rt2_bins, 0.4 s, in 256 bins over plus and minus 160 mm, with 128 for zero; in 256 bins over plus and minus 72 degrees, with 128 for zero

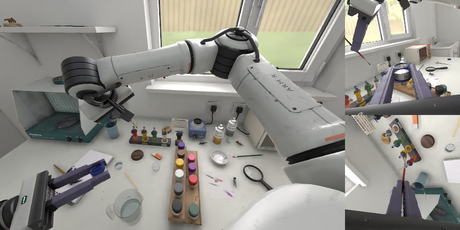R 584 -130 318, 61 -31 -73, -2 91 -40, 5. L 430 -11 252, 0 -100 0, -100 0 0, 36. Base. Head -35 34. Camera 143 -51 583, 68 -47 -56, -57 -82 0

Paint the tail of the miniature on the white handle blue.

0 66 176 174 154 123 178 255 128 128 128 128 128 128 255 128 128 128 128 128
